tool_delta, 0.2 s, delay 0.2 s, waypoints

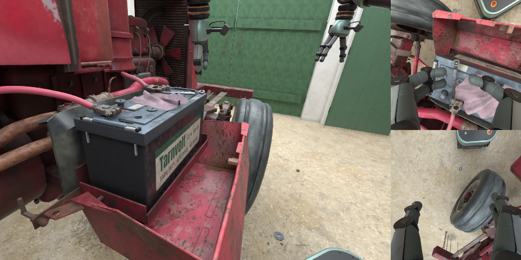R 594 22 918, 0 100 0, -92 0 -40, 126, tips 0 -75 146, 12 74 147, -12 74 147. L 21 78 641, 11 97 21, -13 23 -97, 36, tips 0 30 130, 12 -23 130, -12 -23 130. Camera 1010, 2 40 92, 100 -6 0

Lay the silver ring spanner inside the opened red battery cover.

R501500499500500500500 L500500515500499501495t500494500i500500500m500500500
